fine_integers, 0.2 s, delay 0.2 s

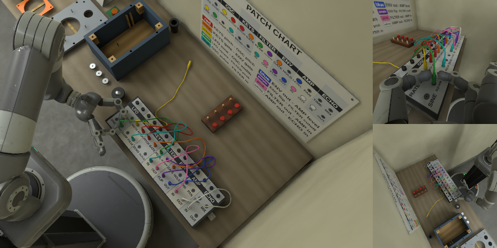R 416 15 84, 27 -90 -33, -96 -29 -1, 12, tips 0 -19 158, 30 123 158, 0 17 160, -30 125 157. Base. Camera 311 -425 1184, 23 22 -95, 66 -75 -2
41571,1485,8432,16940,-12653,12154,1211,0,-1861,15807,3034,12343,15820,0,1679,15996,-3034,12460,15686,0,0,0

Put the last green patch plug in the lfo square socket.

41558,1303,8759,16927,-12655,12155,504,0,-1359,15810,3034,12518,15643,0,1179,15996,-3034,12392,15725,-3,0,-3
